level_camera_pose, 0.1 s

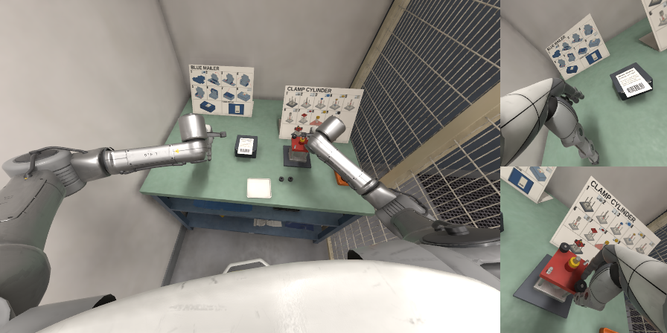R 298 619 565, 1 100 -1, 19 1 98, 17, tips 15 27 134, 17 74 136, 7 47 80, -11 43 71. L -173 547 494, 0 100 0, 16 0 -99, 104, tips 9 10 133, 25 -112 135, 6 -113 135, -11 -113 131. Base. Camera 756, 0 82 58, 100 0 0
R575655391501600499519501598017t500500500i500500500m500500500r500500500 L457637373500600500516500401104t500500500i500500500m500500500r500500500 B500500500

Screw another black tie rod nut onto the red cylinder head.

R575655391500600500478500598009t501506500i500494500 L457637374500600500516500401104
